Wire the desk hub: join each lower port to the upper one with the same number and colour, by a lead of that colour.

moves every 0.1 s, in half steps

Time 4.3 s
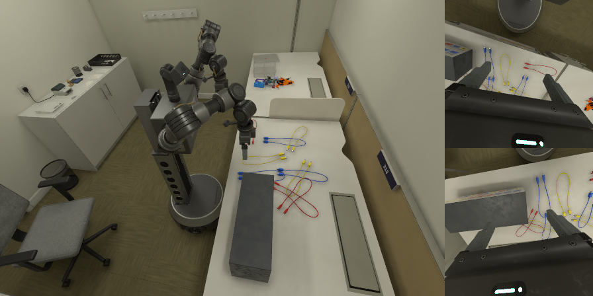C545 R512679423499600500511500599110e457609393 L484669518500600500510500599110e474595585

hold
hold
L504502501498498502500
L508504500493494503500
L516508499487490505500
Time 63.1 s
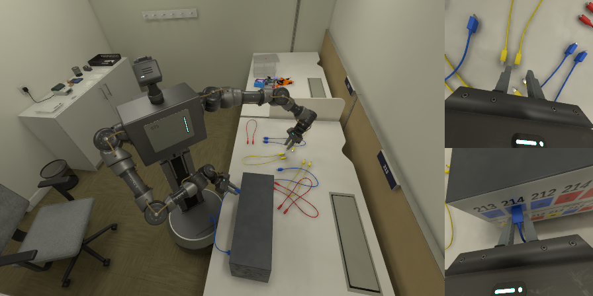C545 R499751412570570487482500402020e406713366 L588765507458590492481500598032e564664508

R523498497
R525498497
hold
hold
R502500500500500498514
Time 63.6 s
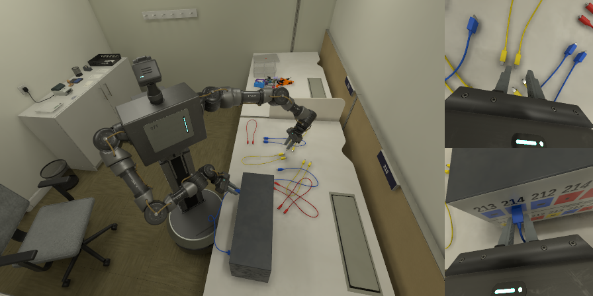C545 R499751412570570487482500402020e406713366 L588765507458590492481500598032e564664508

R498500502
R498498502
hold
hold
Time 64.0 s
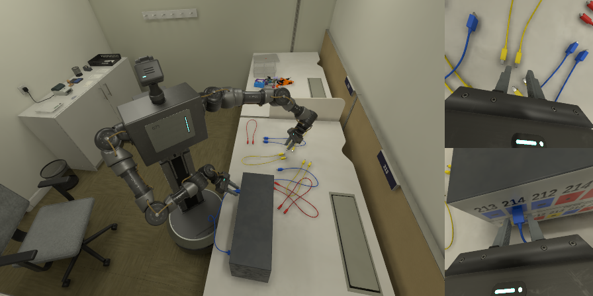C545 R499751412570570487482500402034e406712365 L588765507457590492481500598032e564664508

L498498498
hold
hold
L500500502
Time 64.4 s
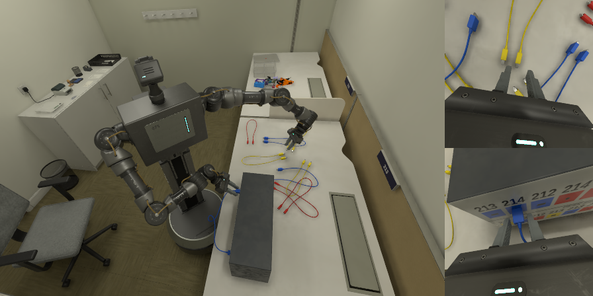C545 R499751412571570487482500402034e406712365 L589766507457590492481500598032e564664508

R498500502
hold
hold
R483482503 L496520499500502500500
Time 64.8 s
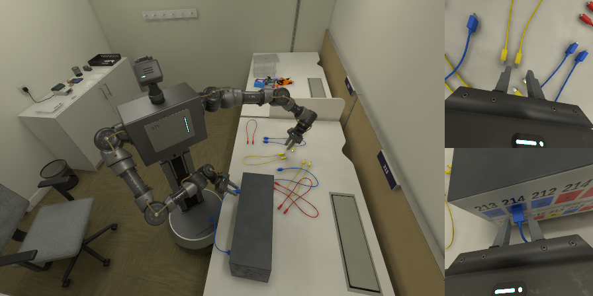C545 R498751412571570487482500402034e406712365 L588766507458590492481500598032e564664508

R462466506 L491542496500504500500
R436450511 L481558494500506500500
R425446515 L477560493
R426454511 L478554495
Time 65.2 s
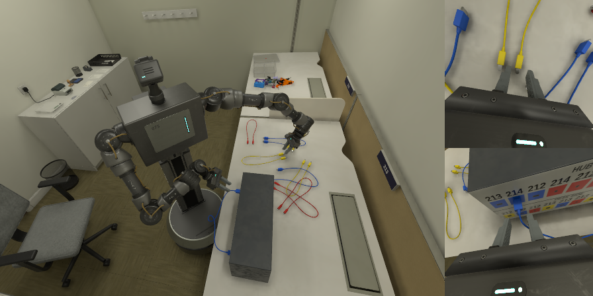C545 R487742414571570488482500402034e396722372 L585776506457590494484499599032e563670506

R441468508 L482544496
R467482503 L490526498498500500500
R487492501
hold
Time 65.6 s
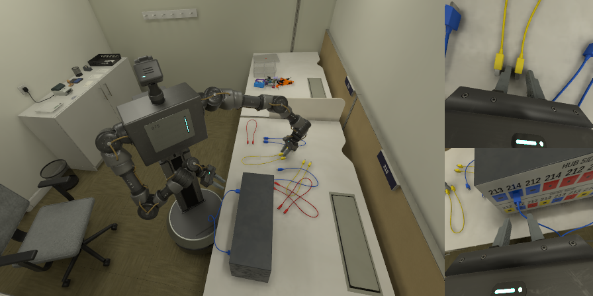C545 R481738415571570487482500402034e387731383 L583781506457590493484500599032e562674506

L498500500
hold
hold
L500498500500500500468
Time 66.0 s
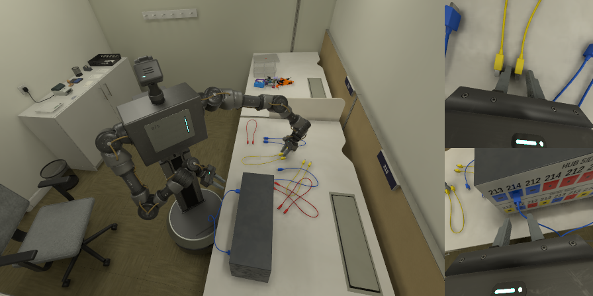C545 R481738415571570487482500402034e387731383 L583781506457590493484500599032e562674506

hold
hold
hold
hold
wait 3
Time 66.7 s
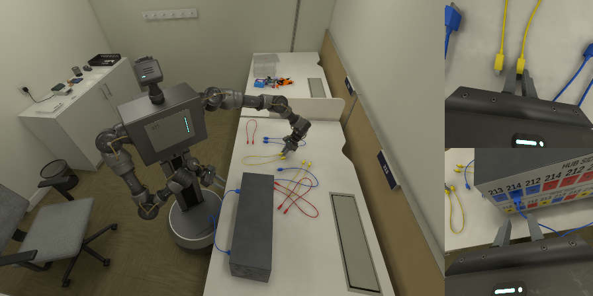C545 R481738415571570487482500402034e387731383 L583781506457590493484500599013e562674506

R498500500500500500495 L504476501499498496500
L507452504495494493500
L512420502488494491500
L512402501479496492500
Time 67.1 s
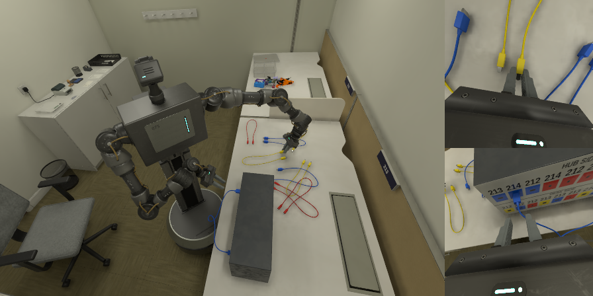C545 R481739415571570487482500402029e387731383 L584775506460591490482502598013e562666514

L519378498468496485500
L519362498459496479500
L521350498455496472500e430406636
L519344498454500468500e416422627
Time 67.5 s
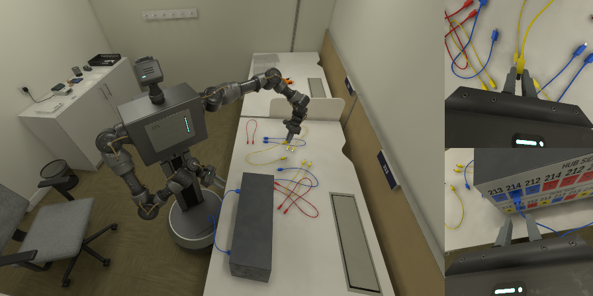C545 R481739415571570487482500402029e387731383 L588748506473591467482529594013e554647537

L519344496454502466500
L520344494456506464500
L520344492458510465500
L519344490462512465500
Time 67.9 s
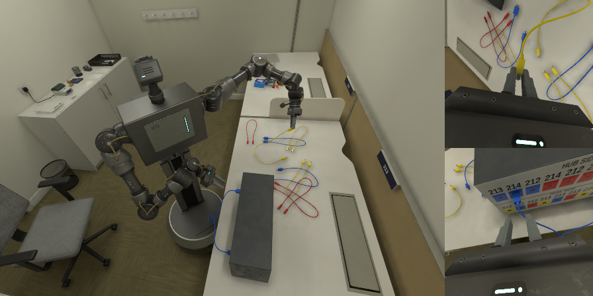C545 R481738415571570487482500402029e387731383 L591722505491583446492554584013e537637556

L517342485465514464500
L514344481469516465500
L512344472471518463500
L510344463475520462500
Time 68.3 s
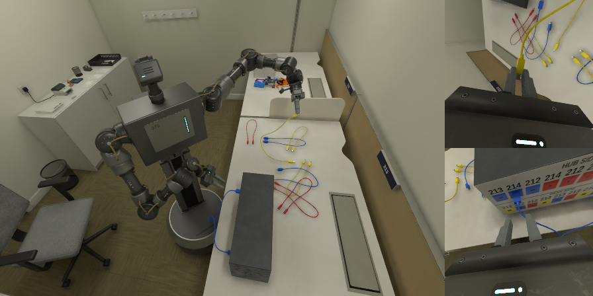C545 R481738415571570487482500402029e387731383 L595689502504569428518571568013e527631563

L506340454478522459500
L499340447480522457500
L493344435482524457500
L488348424483526455500
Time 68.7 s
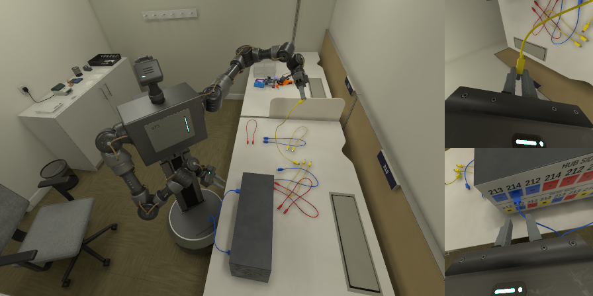C545 R481739415571570487482500402029e387731383 L595662494510559420543570557013e522626565

L480356410483530454500
L474362400483532454500
L469378395482532457500
L468390393479530463500
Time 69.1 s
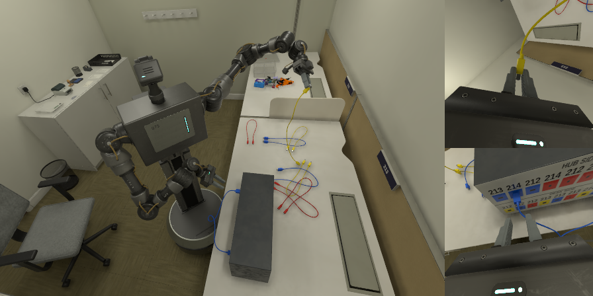C545 R481738415571570487482500402029e387731383 L590632475509546412575555536013e526623562

L468414389472526476500
L471434387468520487500
L474454382464516498500
L474468380462514506500
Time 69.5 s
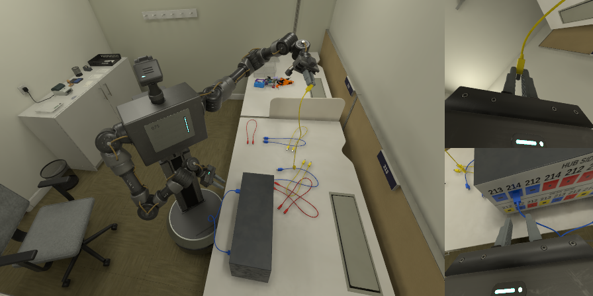C545 R481738415571570487482500402029e387731383 L585619456501530405585550517013e537632555

L474472374461516510500
L473474376463516511500
L472472384468518507500
L465470394473518502500
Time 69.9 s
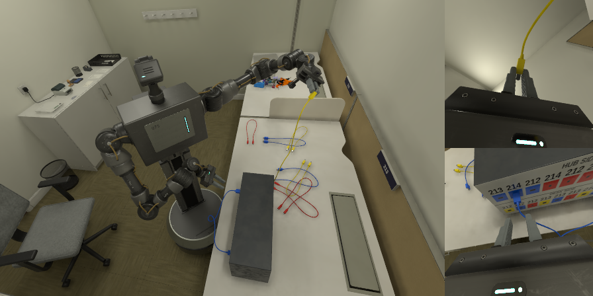C545 R481738415571570487482500402029e387731383 L580613430488504401582557493013e548640544

R500500500 L442466408480520498500
L413460420483522492500
L380450432488524487500
L360440438494524482500
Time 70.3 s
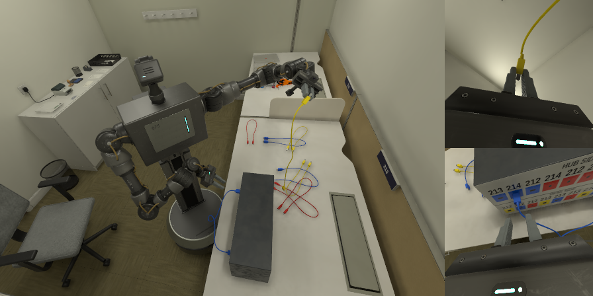C545 R481739415571570487482500402029e387731383 L565606413474493404582552474013e556642533

L369422444497522477500
R499500496 L395402447499522475500
R501502478497496497500 L434388455500522473500
R501502455493490496500e485484448 L459384463500522471500
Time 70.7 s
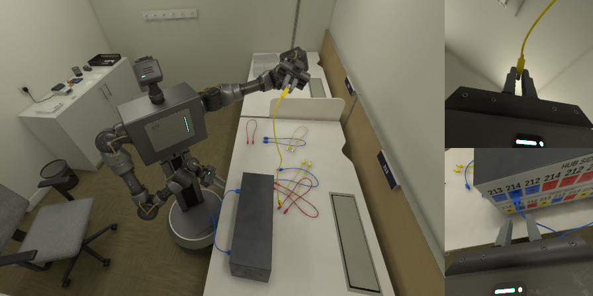C545 R481739414571569487483499402029e387730381 L544588403459497409584538461013e565637511

R501498429487484495500e472472420 L473384472501520467500e506398385
R500494412483478492500e463456404 L474390480501518467500e487384409
R501478398482474490500e462440390 L475410491500514471500
R502466394482472490500 L478444495499510475500
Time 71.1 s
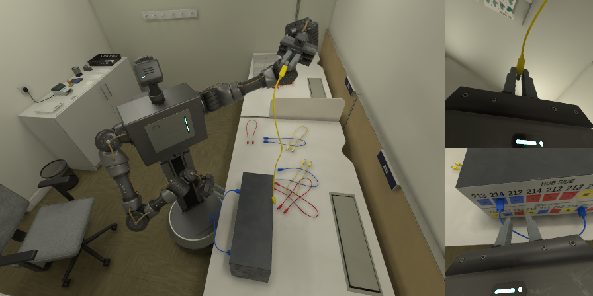C545 R481737398576564490496490401029e381722363 L539568399448507415584521450013e564617492

R506452397486472491500 L489498494497504483500
R507446397488474491500 L496550491
R509438400491474492500 L502600480497498503500
R510434404493476492500 L502628470496496511500
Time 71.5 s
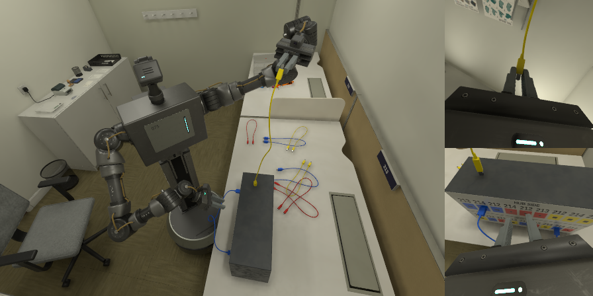C545 R482729381580560497510482402029e374709347 L537571397447510416585514449013e565620492

R510428406493478492500 L495644454496496518500
R509426408495480493500 L489646445496496520500e513602537
R509422408498480491500 L484646429497494524500e506586520
R509420410500480492500 L483640419499492526500e507576497
